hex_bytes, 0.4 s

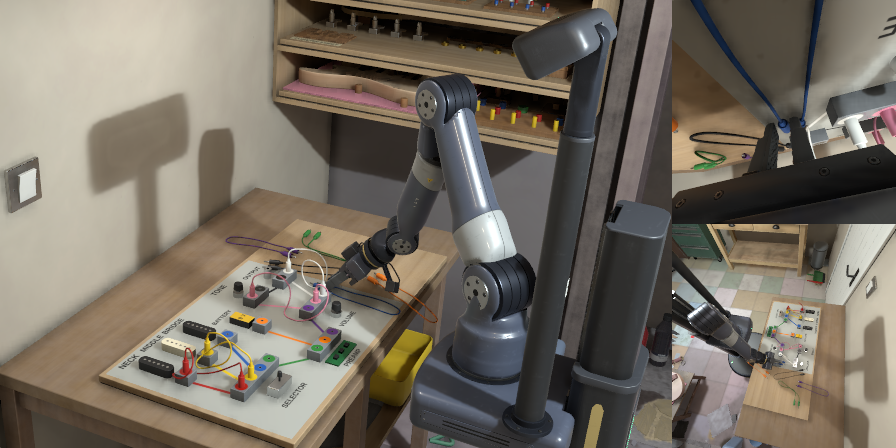R 41 1001 1806, -65 71 27, -38 1 -92, 17. Base. Camera 1035, 2 43 90, 100 -5 0

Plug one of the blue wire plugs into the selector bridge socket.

7FE7F88077FF7F4801FF4800800800
